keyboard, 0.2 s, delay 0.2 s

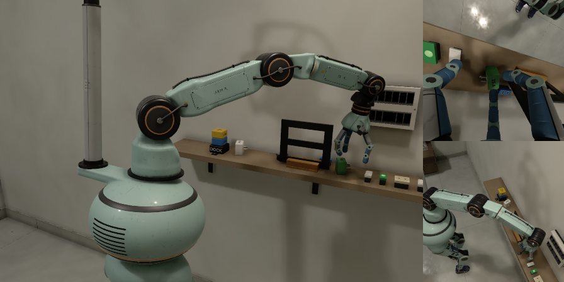R 478 439 1240, -16 98 11, -74 -19 64, 66, tips 0 -69 147, 23 14 146, -23 14 147. Base. Camera 533, 0 30 95, 100 1 0

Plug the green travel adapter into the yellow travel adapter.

> x1 thumb 0 6 1 index -4 -2 0 middle -6 2 0
